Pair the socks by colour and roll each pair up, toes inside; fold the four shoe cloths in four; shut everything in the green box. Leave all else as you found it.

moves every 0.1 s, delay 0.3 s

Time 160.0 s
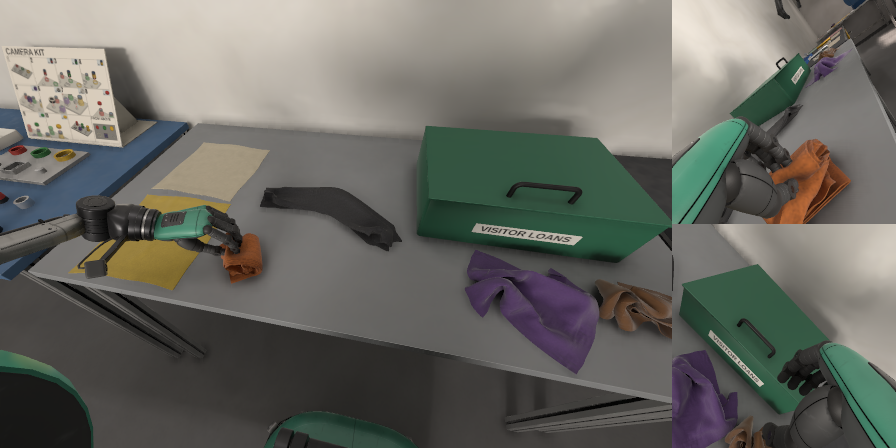C548 R613546298500600501498499600047t515516624i521578625m504578625r487578622l473580609e628524195 L445604327547588508413547486011t516465624i521439625m504439625r488440621l473440609e378542250 E512540

L497499500498500517500t500502500i500495500m500498500r500497500l500496500
L497499500497500517500t500505500i500491500m500494500r500494500l500493500
L498499500497500517500t500502500i500496500m500497500r500498500l500497500
L498498500497500517500t500506500i500493499m500493500r500494500l500494500
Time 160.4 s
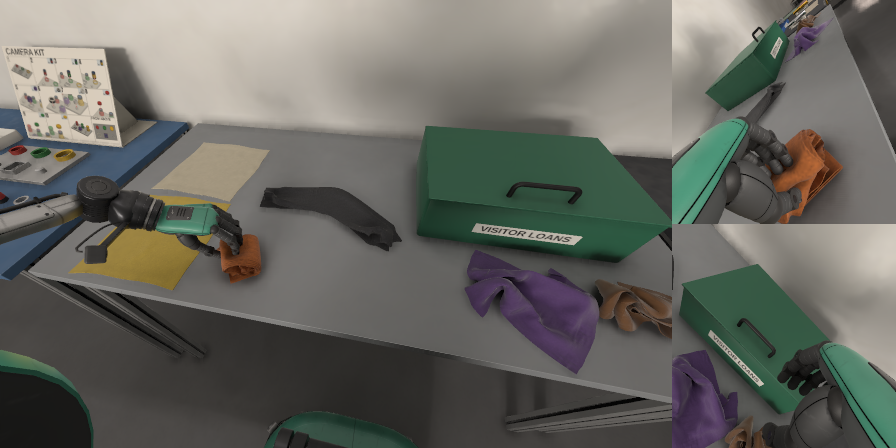C548 R613546298500600501498499600047t515516624i521578625m504578625r487578622l473580609e628524195 L442605327523597504404524484026t515473624i521432625m504433625r487433621l473431609e378538251 E512540

L498498500498500517500t500503500i501496499m500496500r500497500l500497500
L498499500498500517500t500506500i501493499m500493499r500494500l500494500
L498497500498500515500i500495500m500494500
L499490500498500509500i500497501
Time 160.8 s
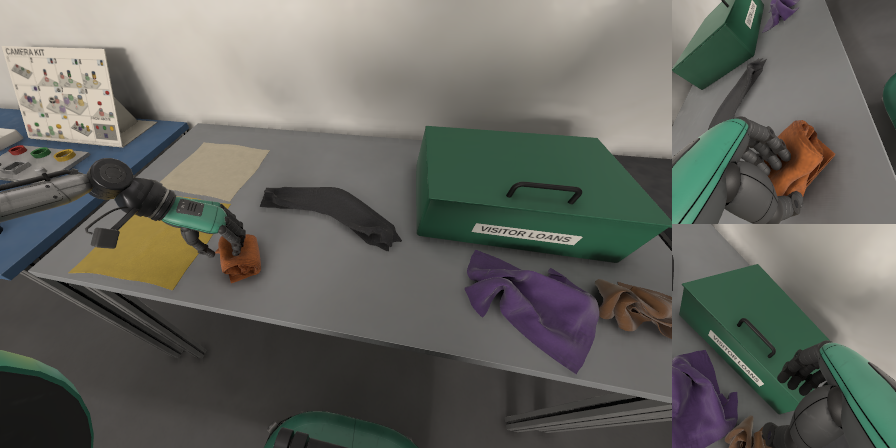C548 R613546298500600501498499600047t515516624i521578625m504578625r487578622l473580609e628524195 L440604327495600499402495484039t515479624i521423625m504426625r487427621l473425609e379531257 E512540

L500482500i500500501
L501477500i500502501m500501500
L501476500i500504500m500503500
L501476500i499504500
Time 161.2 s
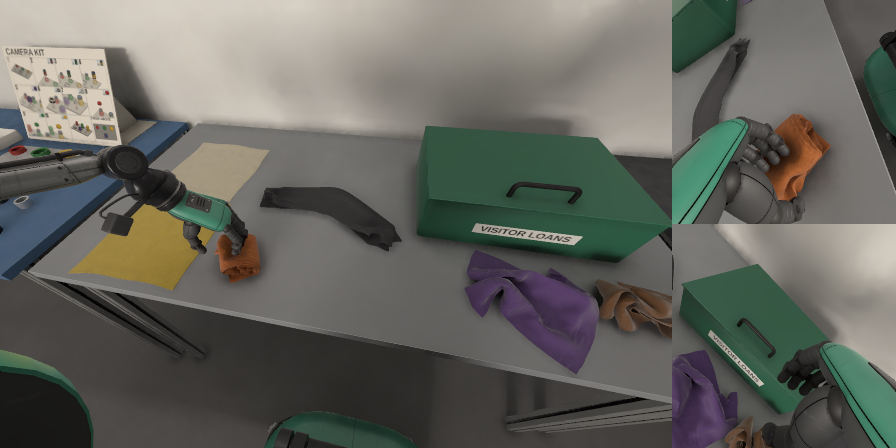C548 R613546298500600501498499600047t515516624i521578625m504578625r487578622l473580609e628524195 L439600327480598497403480484048t515482624i521419625m504420625r487423621l473421609e380527260 E512540

L501478500
L501487500m500501500
hold
L500499500
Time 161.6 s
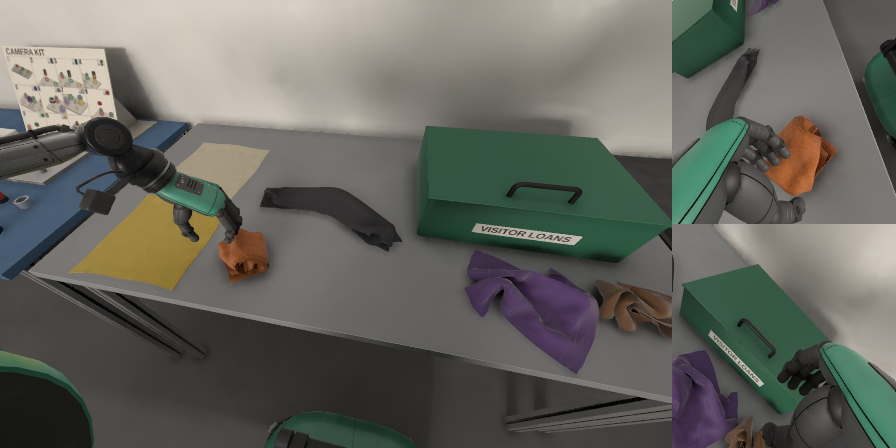C548 R613546298500600501498499600047t515516624i521578625m504578625r487578622l473580609e628524195 L439591327480598497403480484045t515482624i521423625m504423625r487423621l473421609e380528259 E512540

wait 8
B504500497
B512499492
B521497486
R502502504499500500500 B528495480
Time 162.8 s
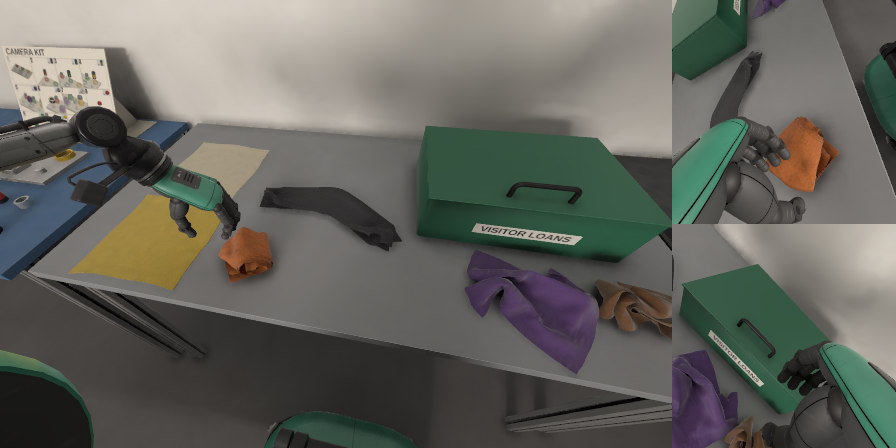C548 R613546298500600501498499600047t515516624i521578625m504578625r487578622l473580609e628524195 L440589327480598497403480484044t515482624i521423625m504423625r487423621l473421609e380528259 E512540

B534494476
B537494474
B536494474
B533494476
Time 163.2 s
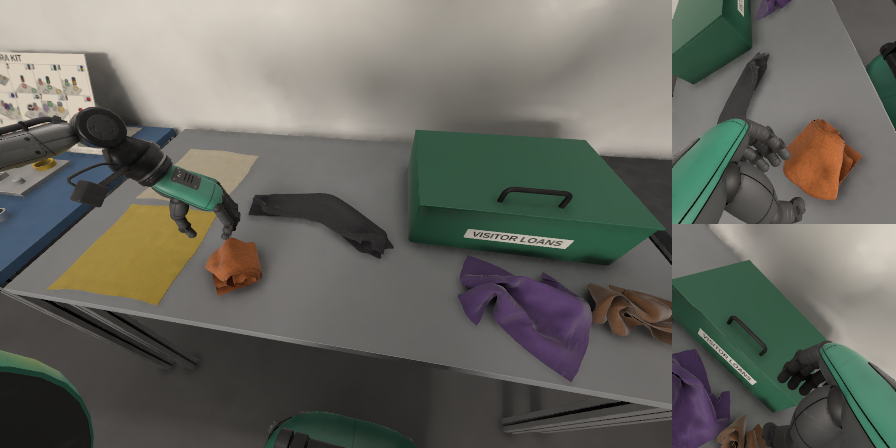C548 R613545298501600501498499600047t515516624i521578625m504578625r487578622l473580609e629524195 L440589327481598497403480484044t515482624i521423625m504423625r487423621l473421609e380528259 E512540

B528495480
B521497485
B512498491
hold
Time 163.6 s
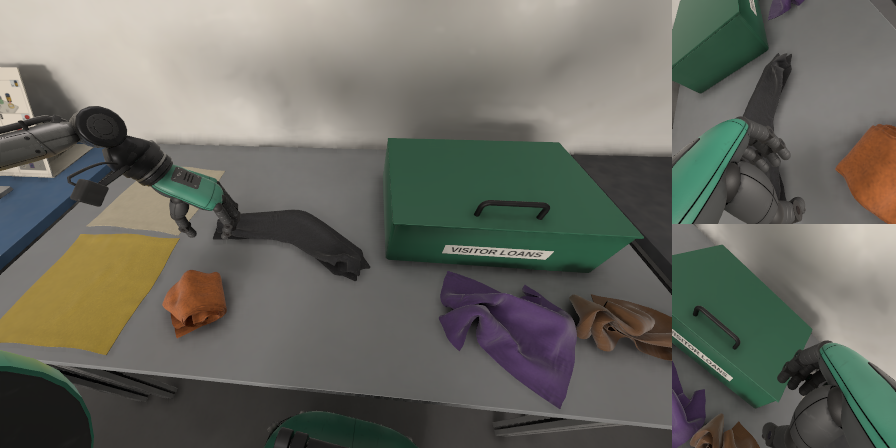C548 R613546298500600500498500600047t515516624i521578625m504578625r487578622l473580609e629524195 L440589327480598497403480484044t515482624i521423625m504423625r487423621l473421609e380527260 E512540

hold
hold
hold
hold
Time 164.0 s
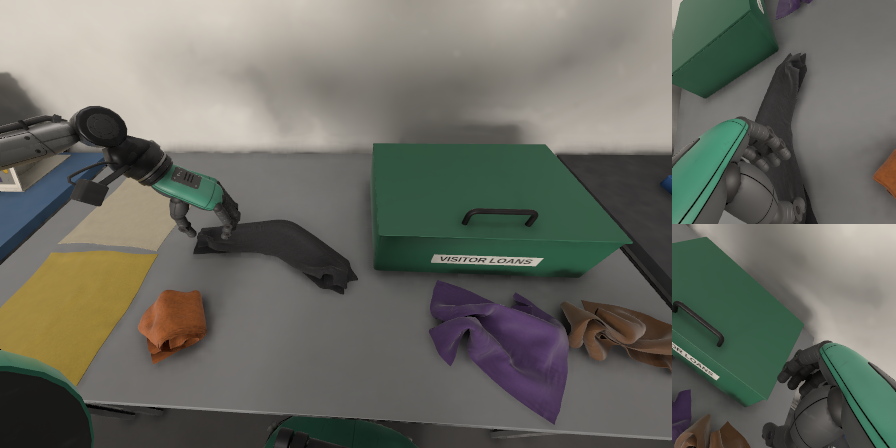C548 R613546298500600500498500600047t515516624i521578625m504578625r487578622l473580609e628524194 L440589326480598497403480484044t515482624i521423625m504423625r487423621l473421609e379527257 E512540

hold
E510500
E525500
E533500
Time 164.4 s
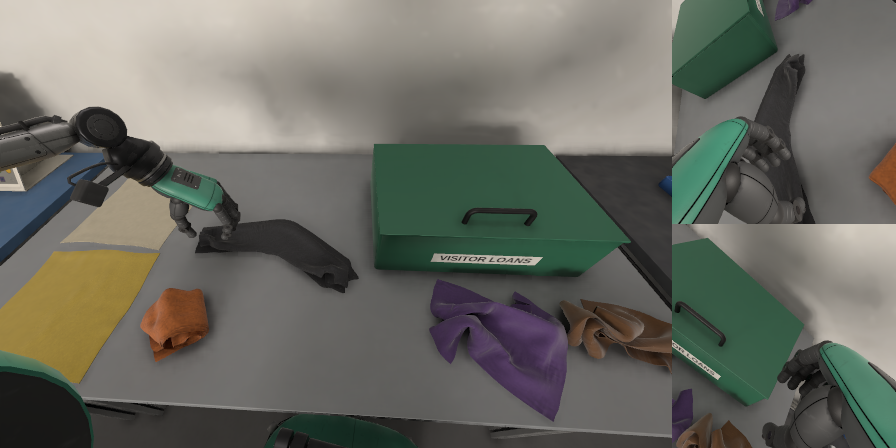C548 R613546298500600500498500600047t515516624i521578625m504578625r487578622l473580609e628524195 L440589327480598497403480484044t515482624i521423625m504423625r487423621l473421609e380528258 E512540

E527500
hold
hold
hold
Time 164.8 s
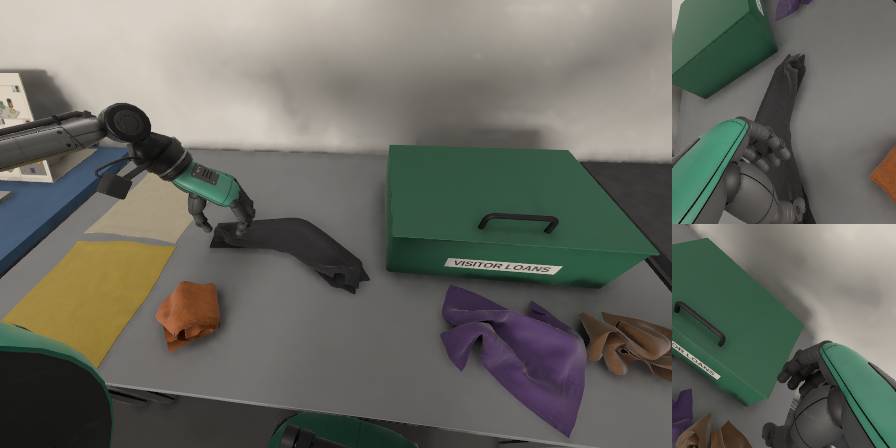C548 R620546288500600500507500600047t515516624i521578625m504578625r487578622l473580609e625524184 L449589332480598499402480493044t515482624i521423625m504423625r487423621l473421609e383528270 E517540

hold
hold
hold
L509497499500503500500
L518494498500507499500
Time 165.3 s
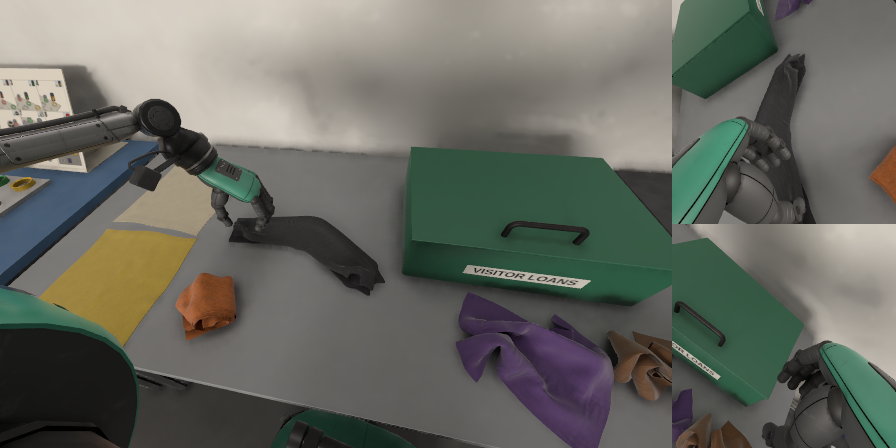C548 R622546284500600500510500599047t515516624i521578625m504578625r487578622l473580609e623525179 L453589334480598499402480496044t515482624i521423625m504423625r487423621l473421609e385528274 E519540

L525493496500510499500
L529494495499511499500
L533496494499512499500
L535498493500513499500
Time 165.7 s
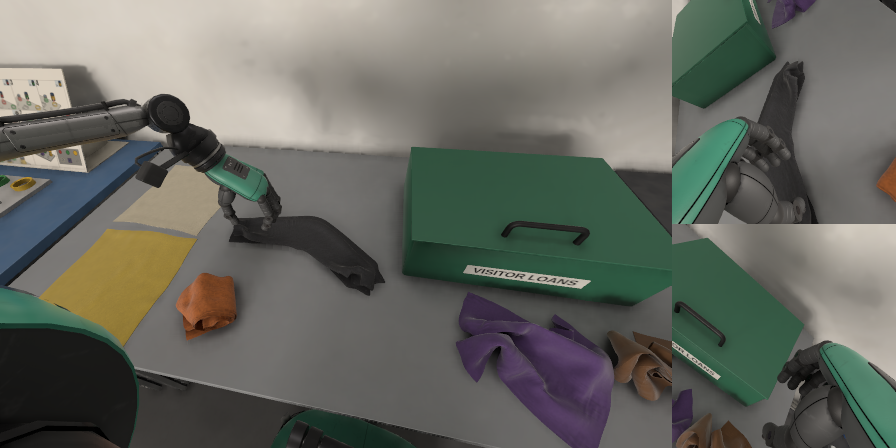C548 R622546284500600500511500599047t515516624i521578625m504578625r487578622l473580609e624525179 L458588334481598501402481503044t515482624i521423625m504423625r487423621l473421609e387524277 E519540

L537501491500514498500
L539503489499515498500
L539507487499515498500
L538510486500515498500
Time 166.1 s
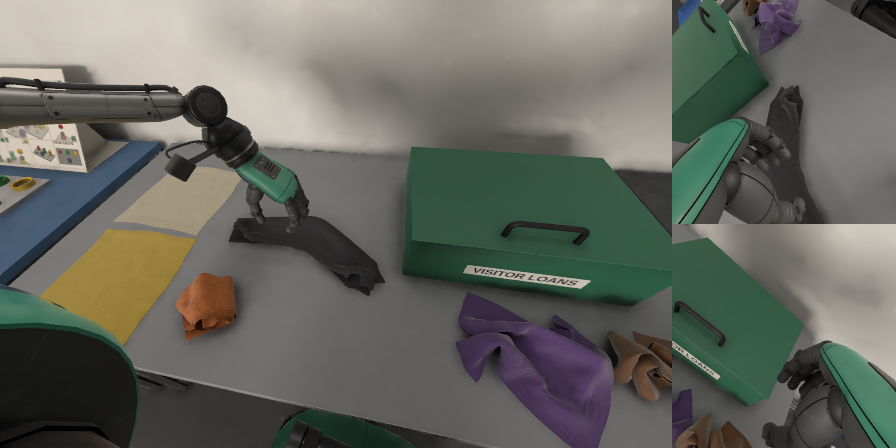C548 R622546284500600500511500599047t515516624i521578625m504578625r487578622l473580609e623525179 L473586331482598504404482522044t515482624i521423625m504423625r487423621l473421609e395512286 E519540

L537513486500515498500
L536515485499515498500
L533517485499515498500
L530517486500514498500
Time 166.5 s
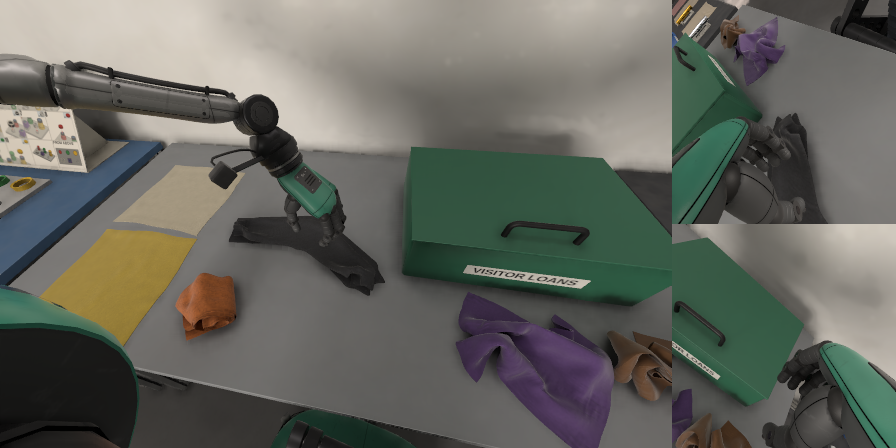C548 R622546284500600500510500599047t515516624i521578625m504578625r487578622l473580609e623524179 L490590325485599506411484543044t515482624i521423625m504423625r487423621l473421609e408508296 E519540

L527516487500513498500
L524515487500511498500
L521514488500510498500
L517512491500508499500
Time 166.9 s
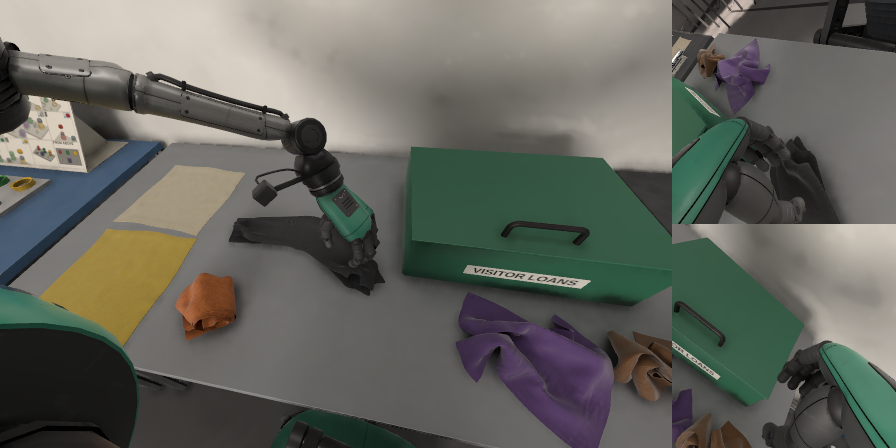C548 R622546284500600500510500599047t515516624i521578625m504578625r487578622l473580609e623524179 L504597319489599508422486562044t515482624i521423625m504423625r487423621l473421609e421509305 E519540

L509507495500505499500
L503502498
hold
hold
